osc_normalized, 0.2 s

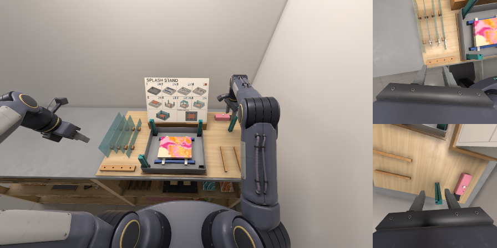R 625 -273 202, 2 -7 -100, 95 30 0, 50. L 368 447 301, 25 -7 -97, -26 -97 0, 40. Base. Head 0 47. Camera 53 1 730, 68 0 -73, 0 -100 0

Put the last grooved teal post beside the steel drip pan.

[0.101, -0.188, -0.023, -0.009, -0.010, 0.022, 0.10, 0.001, -0.003, 0.001, 0.000, 0.000, 0.000, 0.28, 0.000, 0.000, 0.000, 0.000, 0.000]
